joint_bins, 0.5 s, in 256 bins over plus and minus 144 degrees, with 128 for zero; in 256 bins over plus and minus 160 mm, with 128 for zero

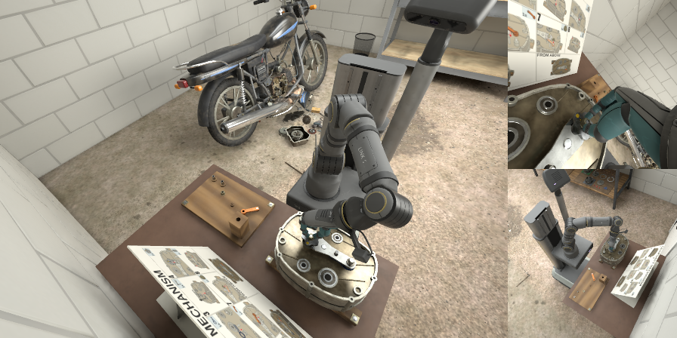R joints -27 7 8 88 -37 102 114, 404 104 135, 1 -6 -100, 16 -98 6, 1, tips 8 29 103, 15 46 105, 6 38 53. Torso joints 351. Base. Camera 700 189 695, -52 -44 -73, -60 79 -6

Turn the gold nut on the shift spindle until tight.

128 132 127 123 130 134 134 0 130 128 128 129 129 129 128 128 128 128 128 128 128
